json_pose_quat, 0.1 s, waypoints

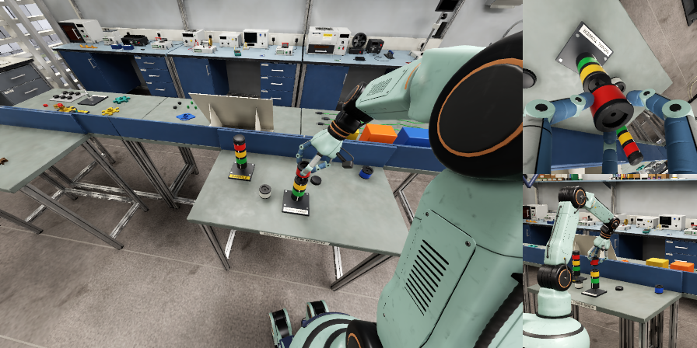R 443 -36 1065, 6 41 -91, 14 90 42, 46, tips 0 -30 145, 28 15 146, -27 16 146. Base. Camera 51 195 1501, 66 -13 -74, -19 -98 0
{"arm": {"position": [0.443, -0.036, 1.065], "rotation": [0.014, 0.073, 0.974, 0.213], "gripper": 0.046, "thumb": [0.000, -0.030, 0.145], "index": [0.028, 0.015, 0.146], "middle": [-0.027, 0.016, 0.146]}, "base": [0.000, 0.000, 0.000]}

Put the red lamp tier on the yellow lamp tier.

{"arm": {"position": [0.443, -0.036, 1.032], "rotation": [0.015, 0.077, 0.974, 0.213], "gripper": 0.032, "thumb": [0.000, -0.025, 0.143], "index": [0.014, 0.011, 0.142], "middle": [-0.013, 0.012, 0.142]}}
